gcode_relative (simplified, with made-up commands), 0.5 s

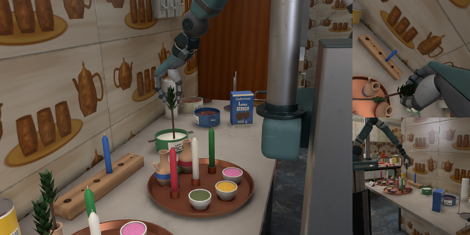R 224 500 285, 11 -11 -99, 15 98 -9, 27, tips 15 25 125, 23 67 126, 6 65 125. Base. Camera -639 168 529, 89 33 -32, 33 -94 -5

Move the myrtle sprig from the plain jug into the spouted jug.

G91 G1 X-33.9 Y15.7 Z-0.9 A0.0 B-0.1 C3.7 S24.2
